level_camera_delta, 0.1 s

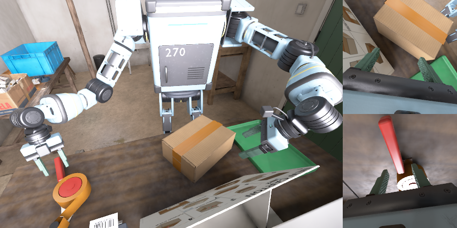R -443 511 365, 18 95 -26, 81 0 59, 55. L 242 408 376, -56 79 27, 43 0 90, 93. Base. Camera 586, -1 59 81, 100 2 0

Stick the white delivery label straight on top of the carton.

R528479488490496507498 L500500500 B500500500
